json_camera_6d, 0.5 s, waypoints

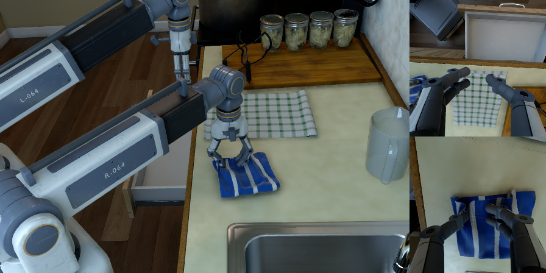R 70 65 1144, 7 79 61, 98 -16 8, 27, tips 0 -23 145, 12 21 146, -12 21 146. L -58 -178 1254, 7 79 61, 4 -61 79, 26, tips 0 23 145, 12 -21 147, -12 -21 146. Camera 1693, -7 -79 -61
{"right": {"position": [0.070, 0.065, 1.144], "rotation": [-0.159, -0.595, 0.788, 0.984, -0.156, 0.081], "gripper": 0.027, "thumb": [0.000, -0.023, 0.145], "index": [0.012, 0.021, 0.146], "middle": [-0.012, 0.021, 0.146]}, "left": {"position": [-0.058, -0.178, 1.254], "rotation": [-0.997, 0.026, 0.076, 0.045, -0.611, 0.790], "gripper": 0.026, "thumb": [0.000, 0.023, 0.145], "index": [0.012, -0.021, 0.147], "middle": [-0.012, -0.021, 0.146]}}

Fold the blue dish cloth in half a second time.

{"right": {"position": [0.070, 0.068, 1.146], "rotation": [-0.159, -0.595, 0.788, 0.984, -0.156, 0.081], "gripper": 0.027, "thumb": [0.000, -0.023, 0.145], "index": [0.012, 0.021, 0.146], "middle": [-0.012, 0.021, 0.146]}, "left": {"position": [-0.058, -0.178, 1.254], "rotation": [-0.997, 0.025, 0.076, 0.045, -0.611, 0.790], "gripper": 0.026, "thumb": [0.000, 0.022, 0.145], "index": [0.012, -0.021, 0.147], "middle": [-0.012, -0.021, 0.146]}}
